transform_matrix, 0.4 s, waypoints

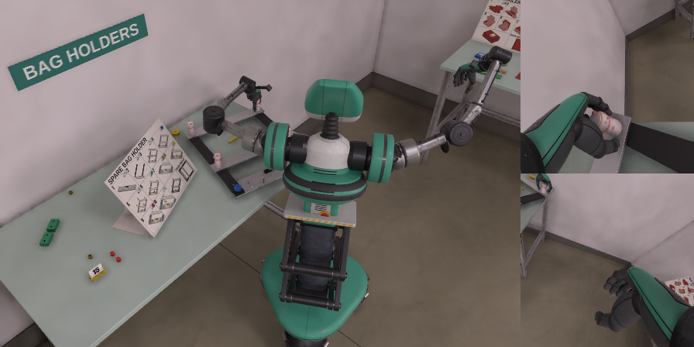R 475 -521 356, 0 1 -100, 83 56 1, 45, tips 15 17 124, 21 76 125, 4 76 125, -13 77 122, -28 79 109. L 613 405 62, 0 0 -100, -100 1 0, 44, tips 15 -17 124, 23 -76 125, 7 -76 126, -10 -40 65, -21 -39 59. Base. Camera -1289 -26 1361, 72 16 -67, 20 -98 -2
right matrix: -0.565 0.825 0.002 0.475 0.825 0.565 0.007 -0.521 0.004 0.006 -1.000 0.356; gripper: 0.045; thumb: 0.015 0.017 0.124; index: 0.021 0.076 0.125; middle: 0.004 0.076 0.125; ring: -0.013 0.077 0.122; little: -0.028 0.079 0.109
left matrix: -0.012 -1.000 -0.003 0.613 -1.000 0.012 -0.002 0.405 0.002 0.003 -1.000 0.062; gripper: 0.044; thumb: 0.015 -0.017 0.124; index: 0.023 -0.076 0.125; middle: 0.007 -0.076 0.126; ring: -0.010 -0.040 0.065; little: -0.021 -0.039 0.059
base: 0.000 0.000 0.000

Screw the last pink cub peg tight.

right matrix: -0.565 0.825 0.003 0.475 0.825 0.565 0.006 -0.521 0.004 0.006 -1.000 0.356
left matrix: 0.725 -0.689 0.001 0.614 -0.689 -0.725 0.000 0.405 0.001 -0.001 -1.000 0.062; gripper: 0.045; middle: 0.007 -0.077 0.126
base: 0.000 0.000 -0.001
